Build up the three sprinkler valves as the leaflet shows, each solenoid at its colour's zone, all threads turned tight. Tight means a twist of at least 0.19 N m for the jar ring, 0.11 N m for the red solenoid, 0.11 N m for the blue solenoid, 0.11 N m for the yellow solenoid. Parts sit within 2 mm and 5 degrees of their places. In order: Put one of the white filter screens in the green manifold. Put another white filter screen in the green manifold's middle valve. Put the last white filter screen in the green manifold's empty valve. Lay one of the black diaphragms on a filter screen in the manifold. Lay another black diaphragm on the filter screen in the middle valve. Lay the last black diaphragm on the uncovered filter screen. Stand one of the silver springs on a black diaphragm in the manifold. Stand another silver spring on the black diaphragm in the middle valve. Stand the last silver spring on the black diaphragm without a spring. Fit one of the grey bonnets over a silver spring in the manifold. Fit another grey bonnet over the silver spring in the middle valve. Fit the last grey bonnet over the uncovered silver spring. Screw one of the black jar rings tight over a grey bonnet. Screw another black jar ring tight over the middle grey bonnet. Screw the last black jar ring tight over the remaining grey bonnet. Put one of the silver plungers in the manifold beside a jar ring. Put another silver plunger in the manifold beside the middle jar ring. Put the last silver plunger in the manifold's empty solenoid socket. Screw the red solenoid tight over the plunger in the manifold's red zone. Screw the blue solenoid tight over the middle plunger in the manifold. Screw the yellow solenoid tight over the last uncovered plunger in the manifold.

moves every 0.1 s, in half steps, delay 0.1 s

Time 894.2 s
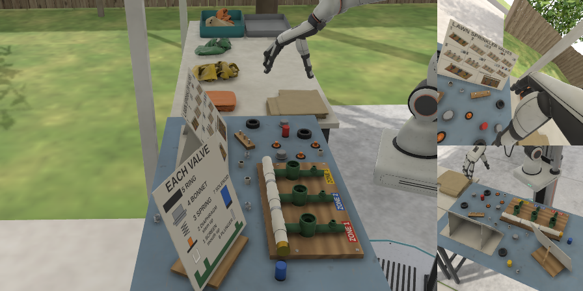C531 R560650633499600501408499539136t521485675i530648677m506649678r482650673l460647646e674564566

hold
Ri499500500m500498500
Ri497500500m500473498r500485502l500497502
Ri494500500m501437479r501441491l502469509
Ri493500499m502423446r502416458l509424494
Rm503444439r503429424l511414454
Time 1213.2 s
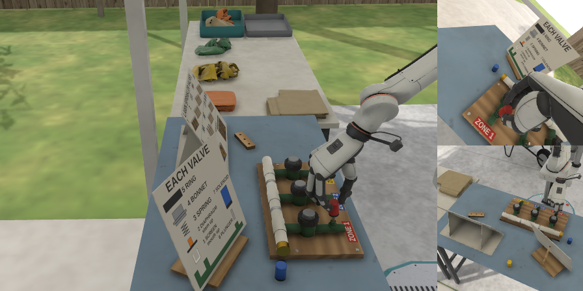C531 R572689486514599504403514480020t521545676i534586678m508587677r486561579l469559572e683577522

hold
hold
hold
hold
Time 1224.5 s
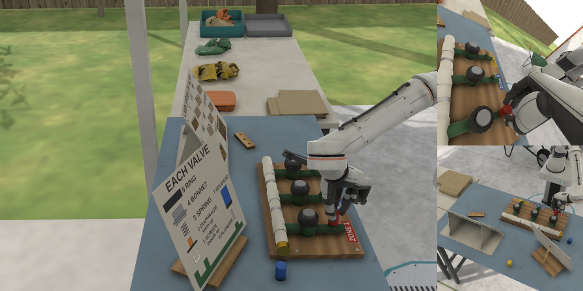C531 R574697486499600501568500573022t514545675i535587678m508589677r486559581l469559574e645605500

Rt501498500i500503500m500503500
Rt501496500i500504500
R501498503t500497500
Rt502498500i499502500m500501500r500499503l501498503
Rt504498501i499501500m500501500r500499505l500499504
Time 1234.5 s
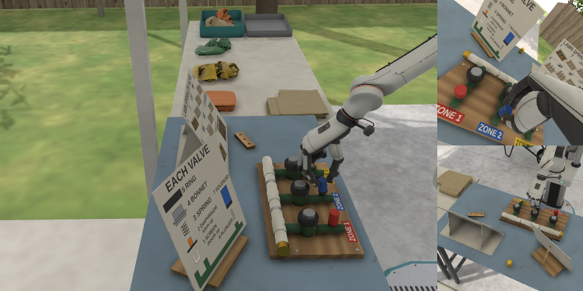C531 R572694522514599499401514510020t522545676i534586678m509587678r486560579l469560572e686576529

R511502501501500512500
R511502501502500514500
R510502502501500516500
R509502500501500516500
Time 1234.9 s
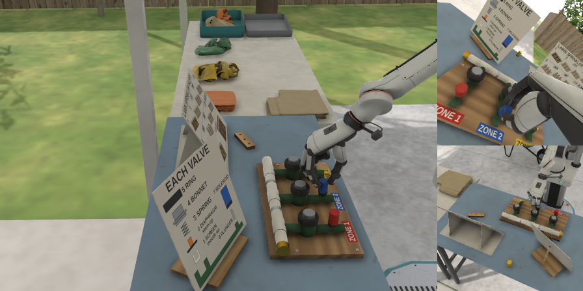C531 R573695521504600500401504510020t522545676i534586678m509587678r486560579l469560572e691575529

hold
hold
R502498501
hold
hold
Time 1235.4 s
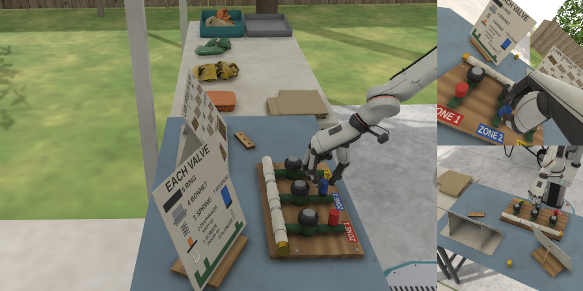C531 R574695521499600500400499510020t522545676i534586678m509586677r486560579l469560572e694574529

R504498502500504500500
R504498502500510500500
R504500500500520500500
R504500500500530500500
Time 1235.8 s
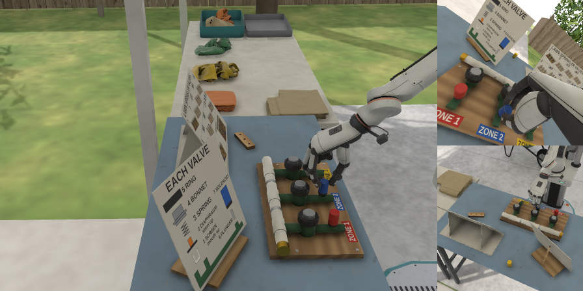C531 R574695521499600500401499515020t522545676i534586678m509586677r486560579l469560572e694574528

R502500501500540500500
R502500501500550500500
R502498501500556500500
R502498501503568499500
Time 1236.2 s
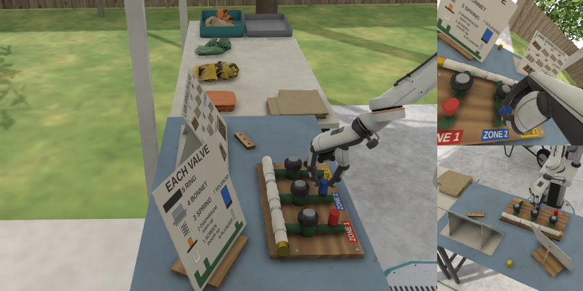C531 R574695521498600499411499546020t522545676i534586678m509586677r486560579l469560572e692574527

R500500500503584499500
R500500500501592498500
R500498500501594498500
R500498500501580498500
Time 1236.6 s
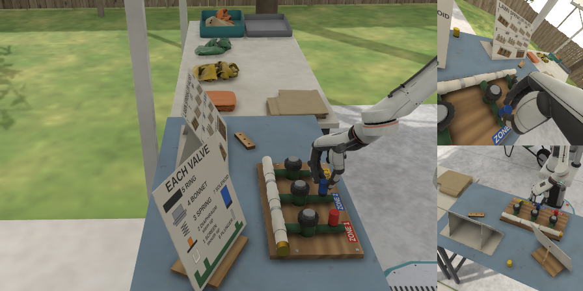C531 R574695521497600499455499589020t522545676i534586678m509586677r486560579l469560572e681577522

R500500500501560498500
R500500500499534497500
R500498500499512497500
hold
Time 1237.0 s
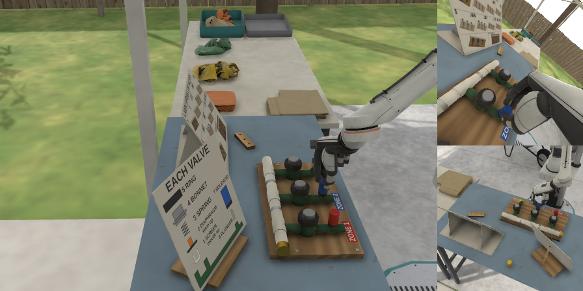C531 R574696521498600500492499600020t521545676i534586678m509586677r486560579l469560572e670583517

hold
R494498513t502508498i499496499m500496499r500501500
R486496524t501502500i500499500m500499500r500501500
R478496532500500500500t501501500i500502500m500502500r500499500
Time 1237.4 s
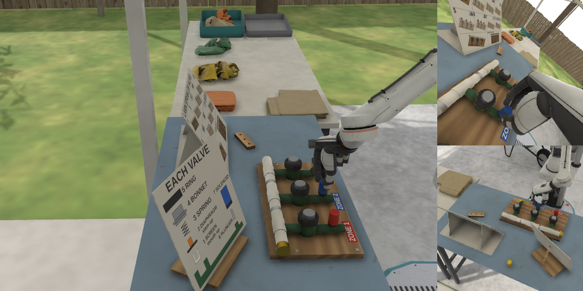C531 R573695522498600500492500600021t520542677i533583677m509585677r486561579l469560572e669583517

R477498535t501503499i501505501m500504500r500499500
R487500538t500507498i500504500m500504500
R504502539t498507498i500503500m500503500
R521500534t496507498
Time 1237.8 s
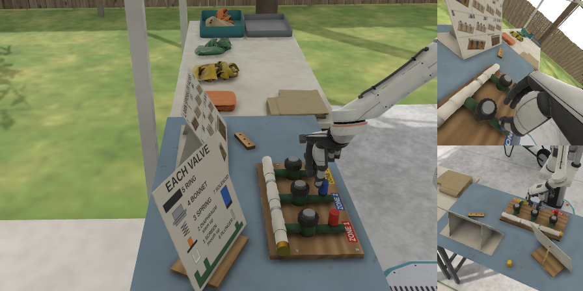C531 R568695528498600500492500600031t525536677i534588678m509589677r486560580l469560572e666584519

R535500525t493506498
R541500511t490504498
R543500494t488499500
R529500476t492495501
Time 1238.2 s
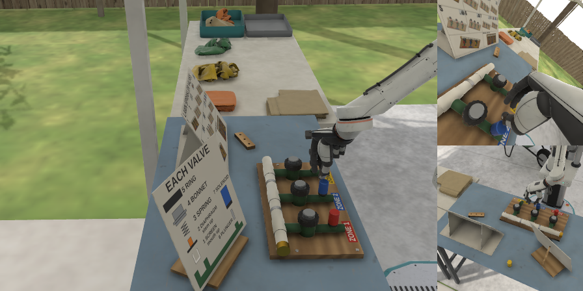C531 R574695533498600500493500600021t522548674i534589678m509590677r486560580l469560572e670582521

R515502467t495493502
R498500466t499492502
R487500472t502491502
R475500482t506491502l499500500
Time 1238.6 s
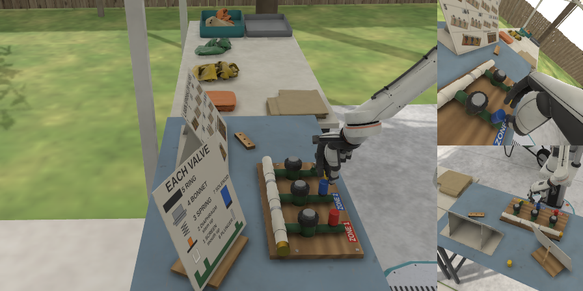C531 R577695526498600501492499600024t511545675i534589678m509590677r486560580l469560572e672581519

R468502492t510494502
R467500509t512500501
R474500523t511505500
R486500533t508510499l501500500
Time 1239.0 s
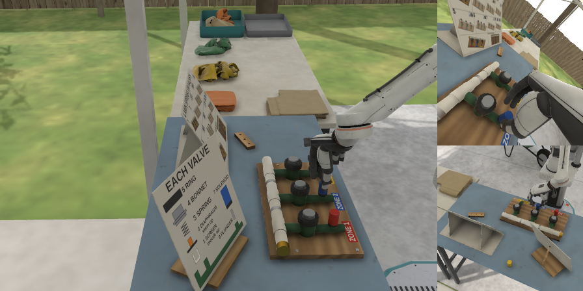C531 R570696525499600501492499600038t520530678i534589678m509590677r486560579l467560572e667584518

R502500538t504512498
R520500534t500512498
R533500524t496510498
R540500510t492506499
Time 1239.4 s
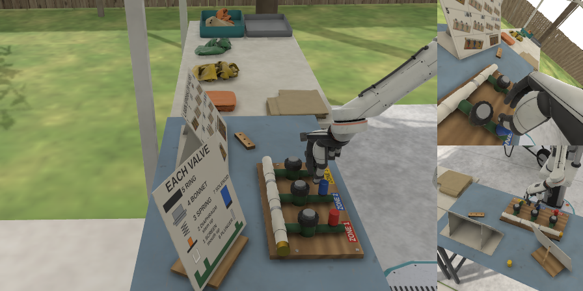C531 R570696532498600500492500600026t531543676i534589678m509590677r486560579l468560572e667583520

R539500492t490501500
R529500476t492497501
R517502468t494493502
R500500467t497489502
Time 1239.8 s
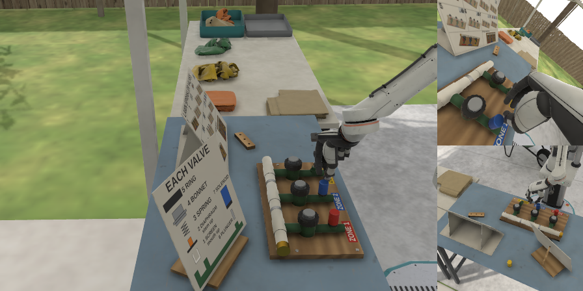C531 R577696530498600500492499600016t519552674i534589678m509590677r486560579l468560572e672581520

R486500469t500487503
R473500478t504486503
R465500490t510488503
R467502509t513496502
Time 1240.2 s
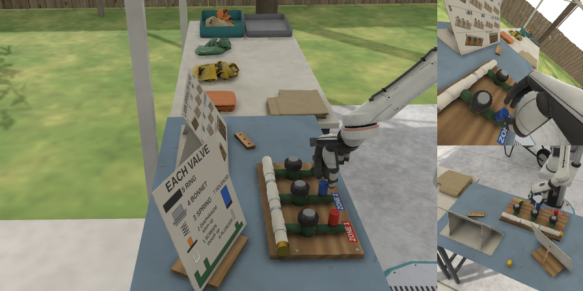C531 R574696524498600501492499600033t511536676i534589678m509590677r486560579l468560572e670582518

R474502523t511503500
R486500533t507507499
R502500538t504510498
R520500532t500511498
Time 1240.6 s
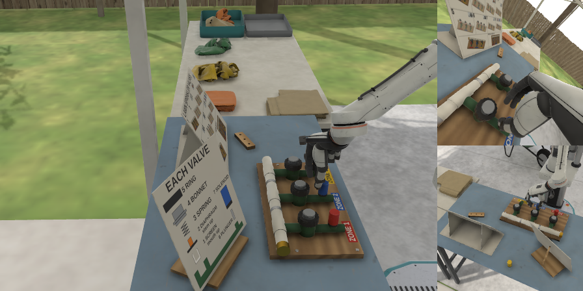C531 R569696529499600500492500600036t527532678i534589678m509590677r486560579l468560572e666584518

R533500524t496511498
R540500510t493507499
R541500493t490502500
R531500477t490497501
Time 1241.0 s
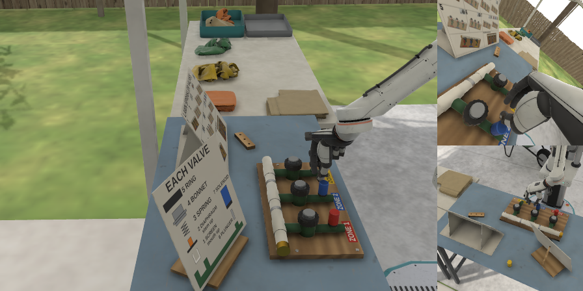C531 R574696532498600500493500600020t527549674i534589678m509590677r486560579l468560572e670582521

R517502468t491493501
R499500464t492487503
R488500465t498485503
R483502466t503482504
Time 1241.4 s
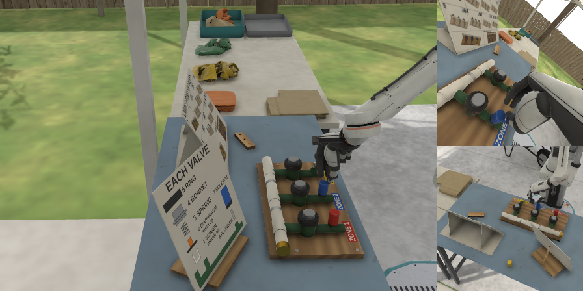C531 R577696527498600501492499600016t513553673i534589678m509590677r486560579l468560572e672581519

R483504466t508483504
R487504476t511486504
Rt506499501i500502500m500501500r500499502l501498503
Rt503506500r500498508l501499504
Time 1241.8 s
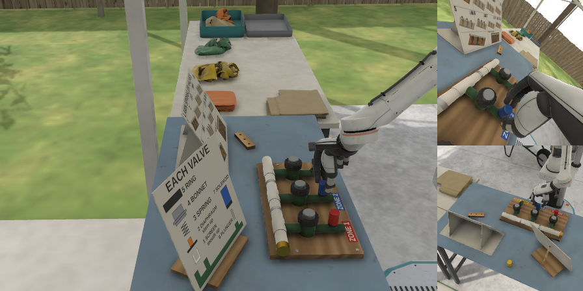C531 R574697521499600501492499600035t519534677i534589678m509590677r486560580l468560572e668583516

Rl501499504
Rt500505499l501499505
R502498501r500500503l500500504
Rt500506500i500496501m500496501r500499507l501498508
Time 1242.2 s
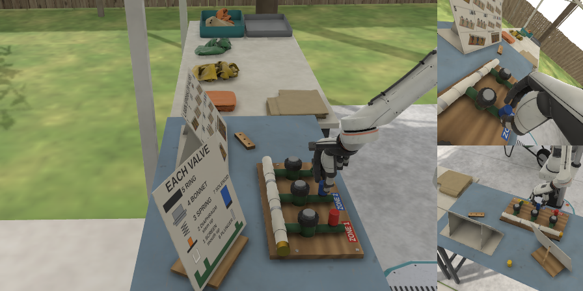C531 R574697521498600500492499600029t522541677i534591678m509591677r486558587l469557578e668583517

R502498501500502500500t500504500i500496500l501498506
R502498501500504500500t500504500i500495500m500496500r500500504
Rt500503499m500498499
R502500501500510500500t501511497i499494498m500495497r500501497l501500497
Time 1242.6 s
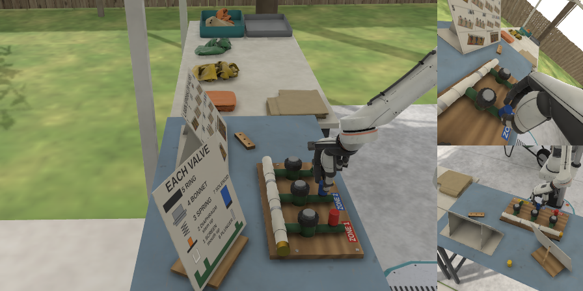C531 R574697521498600500494499600023t521544677i534588678m509588678r486557594l470555585e668583516

R502500501500526500500t502519494i498491497m500491496r500500496
R501500503500548500500t502522494i498490497m500490496r500500496l501501496
R501498503500570500500t503518495i498492498m499491497r500500496l501501496
R501498503498588499500t505517495r500500496
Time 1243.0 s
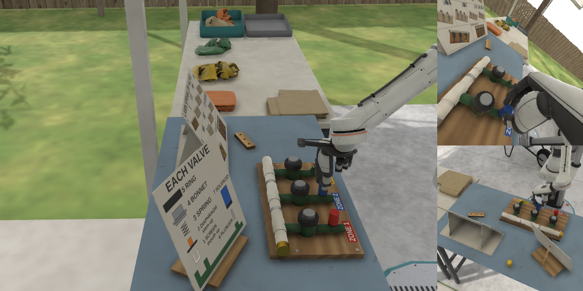C531 R573697521498600501520499598019t519546676i534586678m509588678r486557590l470556581e663586515

R503500504498596499500t507520494i498492497m499490496r500500496l501501497
R503500504498584499500t508522493i498491497m500488495r500501496l500501497
R504500502498562499500t509523493r500501496l500501497
R502498501498538499500t511522493i498490497r499501496l500501497
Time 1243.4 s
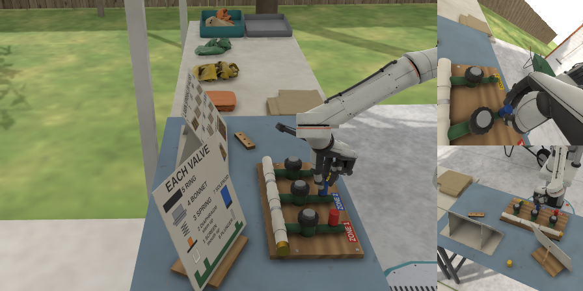C531 R573697521498600502574500567018t515547676i534585678m509588678r486558585l470557577e649597516

R502498501498516499500t513522493m499488495r499501496l500501497
hold
Rt516522493r500502498l500501498
hold
Rt508511497i498495498m500493497r500501500
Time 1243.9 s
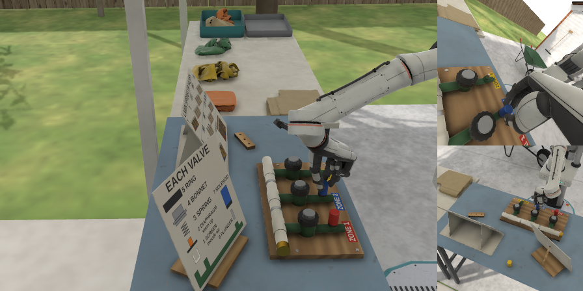C531 R573697521499600501581500559018t514548675i535585678m509588678r486559580l469559573e646599517

Rt499500500i500499500m501500500r500499501l500499501
Rt500499500i500501500m500501500
Rt500499500i500502500m500502500
Rt501498500i500502500m499502500
Rt501498500i500502500m500503500
Rt504494501i499506500m500504500r500499503l501500502
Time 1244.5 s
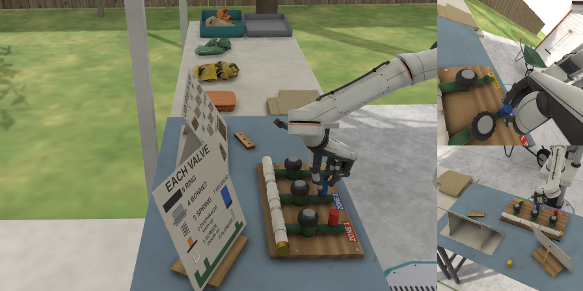C531 R573697521499600501581500558023t513545675i535588678m509591678r486559581l469558573e646599517

Rt505495501i499507500m500502500r500497505l502496504
Rt506497501i499505500m500501500r500499508l501498507
Rt504499500i499501500l500499505
Rr500500504l500499504
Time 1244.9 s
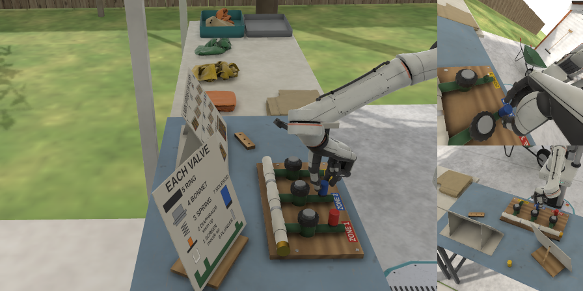C531 R573697521499600501582500558033t519540677i534594678m509594678r486557588l470555579e646599517

Rt501500500r500500503l500500502
Rr500500503l501500502
Rt501500500r500500503l501500502
Rr500500502l501500503
R502490501t501497500i500502500m500503500
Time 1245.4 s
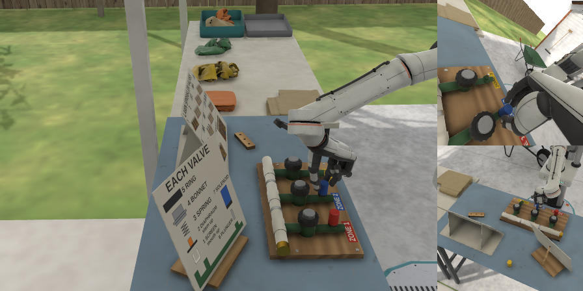C531 R573697521499600501582500558033t521540676i534594678m509594678r486557593l470555583e646599517

R502476501
R503460504i500502500m500502500
R503448504
R498432508500496500500
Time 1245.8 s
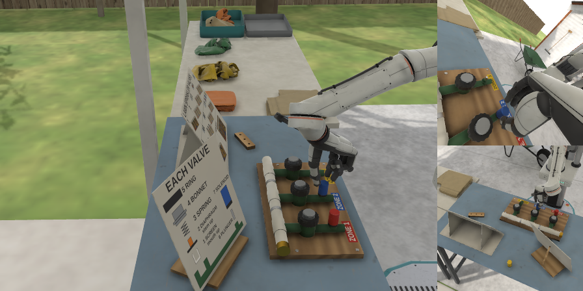C531 R574691522499600501582500558038t521537676i534596678m509596678r486557593l470555585e647598517

R493414514500490500500
R486410529500480500500
R480418543501470498500
R474434556501460498500
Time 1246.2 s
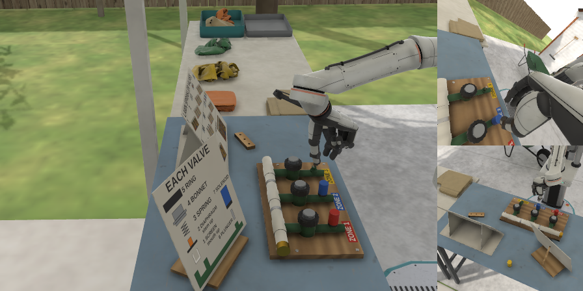C531 R571673526498600500575501567038t521537676i534596678m509596678r486557593l470555585e651594519

R468448567502454501500
R466460572502450501500
R465466574502448501500
R466470572502448501500
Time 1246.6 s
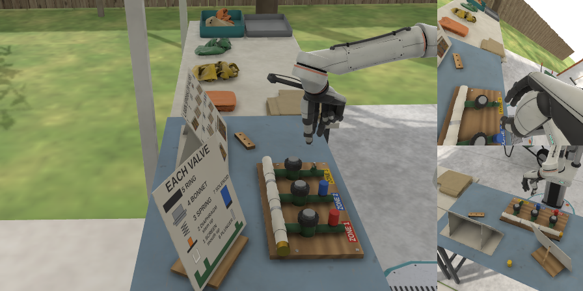C531 R564663540500600500547500588038t521537676i534596678m509596678r486557593l470555585e655591522

R465474574503448504500
R465476574503448504500
R465476574501448503500
R465474574501446503500
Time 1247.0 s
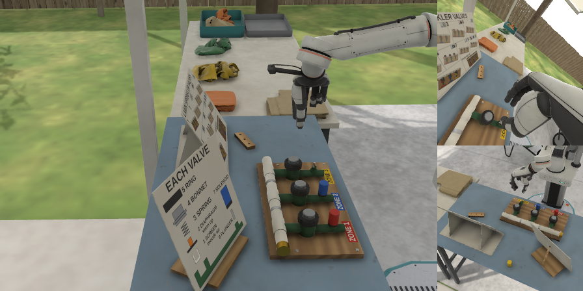C531 R557658555500600500510500600038t521537676i534596678m509596678r486557593l470555585e661587527

R465472574500446504500
R466470572502448505500
R464464572502450505500
R467462566500454504500
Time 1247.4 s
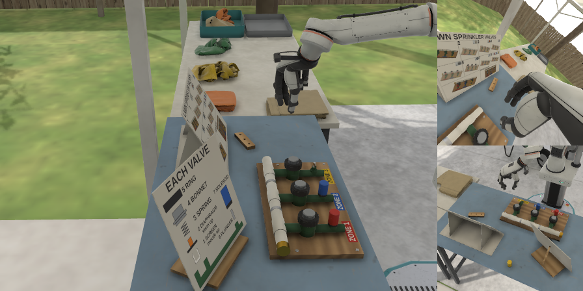C531 R549652571501600500470500595038t521537676i534596678m509596678r486557593l470555585e666584532

R473464558500460504500
R481470546502468505500
R487478532502478505500
R492486516500488504500
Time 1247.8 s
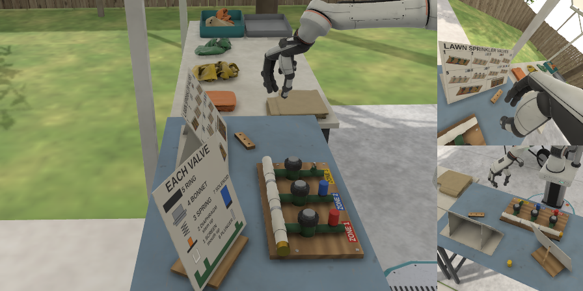C531 R543645582500600500445500584038t521537676i534596678m509596678r486557593l470555585e667583537

hold
R501498503
R502498501
hold
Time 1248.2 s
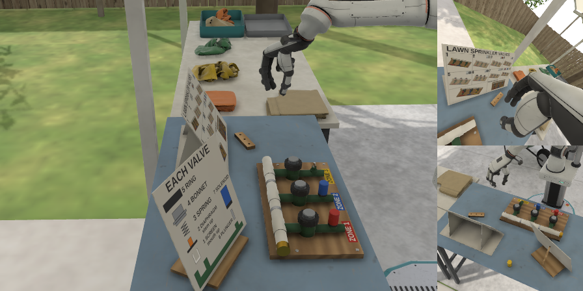C531 R542644584499600500443499582038t521537676i534596678m509596678r486557593l470555585e667583538

hold
R503498499
R504498497
hold
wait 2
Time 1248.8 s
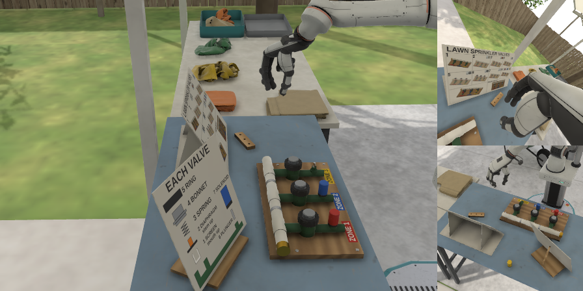C531 R542644583498600500443499582038t521537676i534596678m509596678r486557593l470555585e668583538

B502502500
B507507500
B515514500
B523522500
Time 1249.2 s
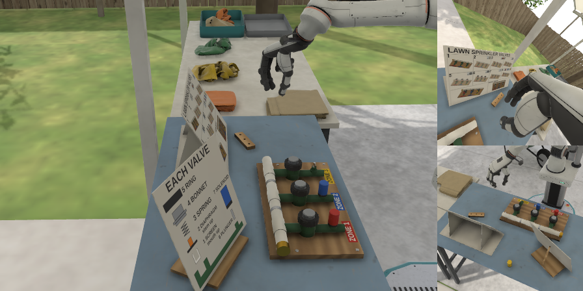C531 R541644582498600500443499582038t521537676i534596678m509596678r486557593l470555585e666583537

B530529500
B535534500
B540538500
B545543499
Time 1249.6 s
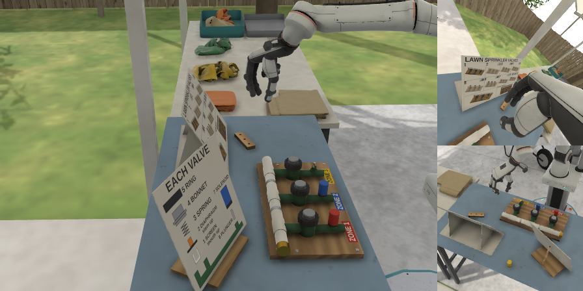C531 R527644569498600500443499582038t521537676i534596678m509596678r486557593l470555585e654583525

B547545499
B548547500
B548546500
R503498499 B547545500
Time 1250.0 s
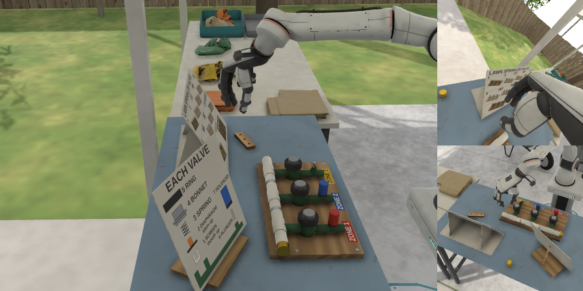C531 R508644552499600500443499582038t521537676i534596678m509596678r486557593l470555585e633583507

B544542500
B541540500
B536535500
B529528500
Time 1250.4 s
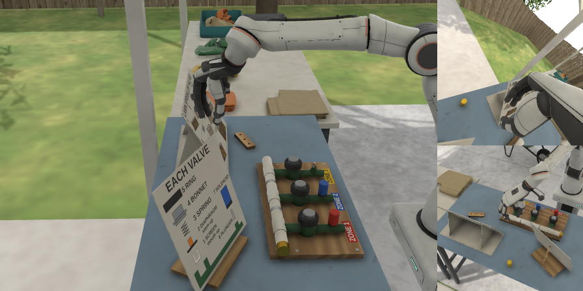C531 R486644532499600500443499582038t521537676i534596678m509596678r486557593l470555585e614583488

B522521500
B515514500
B507507500
hold
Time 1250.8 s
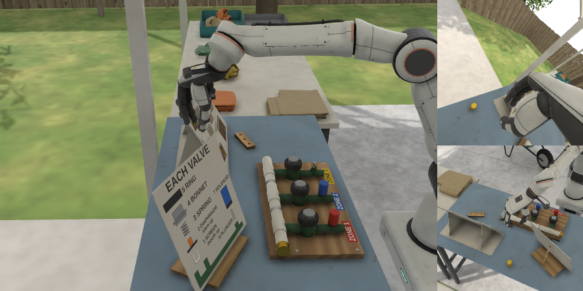C531 R477644524499600501443499582038t521537676i534596678m509596678r486557593l470555585e603583479

hold
hold
hold
hold
